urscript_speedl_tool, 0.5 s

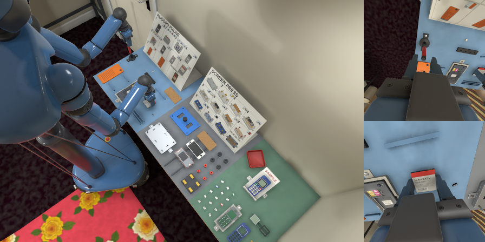R -203 1385 742, 0 100 0, 62 0 -78, 58. L -342 1248 1091, 0 100 0, 62 0 -79, 34. Base. Camera 1407, 0 92 40, 100 0 0

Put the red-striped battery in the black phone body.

speedl(in_tool([-0.046, -0.106, -0.069, 0.00, 0.00, 0.00]), a=5) # right
rq_move(105) # right
speedl(in_tool([0.000, 0.000, 0.000, 0.00, 0.00, 0.00]), a=5) # left
rq_move(162) # left
set_base([0.000, 0.000, 0.000])
